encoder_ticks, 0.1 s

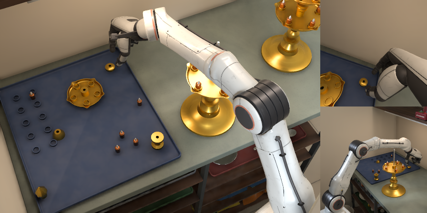R joints 2 30 75 -2 39 5, 840 38 70, 11 28 -95, 96 -27 3, 26, tips 21 34 177, 21 99 178, 9 62 105, -14 57 94, -30 55 84. Torso joints 283. Base. Camera -40 506 1182, 46 -34 -82, -60 -80 -1
2066,2390,2902,2027,2489,2102,26,21,34,177,21,99,178,9,62,105,-14,57,94,-30,55,84,283,0,0,2048

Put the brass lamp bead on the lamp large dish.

2053,2402,2910,2022,2464,2128,26,21,33,176,21,99,178,9,62,105,-14,57,94,-30,56,84,283,0,0,2048
